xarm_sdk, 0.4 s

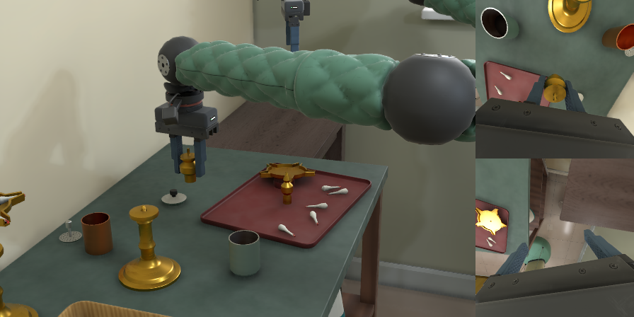R 665 -496 1079, 0 0 -100, 0 -100 0, 110. L 918 48 970, 0 0 -100, 88 -48 0, 36. Camera 839 1219 1457, -1 -93 -37, -100 3 -4
right.set_servo_cartesian([665.3, -495.7, 1078.9, -180.0, 0.1, 0.0])
right.set_gripper_position(850)
left.set_servo_cartesian([917.9, 48.0, 970.3, 180.0, 0.0, 61.5])
left.set_gripper_position(281)

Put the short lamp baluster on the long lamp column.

right.set_servo_cartesian([665.3, -495.5, 1079.2, -180.0, 0.1, 0.0])
left.set_servo_cartesian([965.0, 129.5, 1004.7, 179.5, 0.0, 103.9])
left.set_gripper_position(203)
